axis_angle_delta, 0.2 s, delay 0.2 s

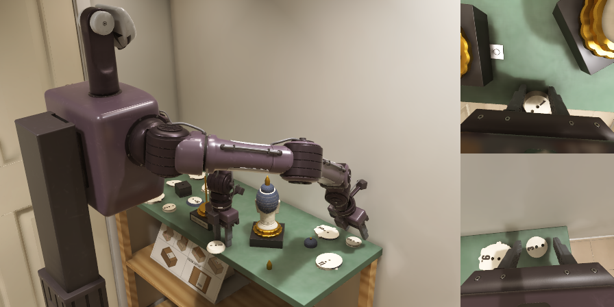R 677 -325 47, 50 0 -87, 0 -100 0, 60. L 382 -31 13, 0 0 -100, 1 -100 0, 42. Base. Camera -513 -1117 948, 60 69 -41, 75 -66 -3

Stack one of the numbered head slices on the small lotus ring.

right position: 0.0 0.0 0.0
left position: -0.4 0.0 0.0; rotation: 0.97 0.02 -0.24 0.1
base: 0.0 0.0 0.0
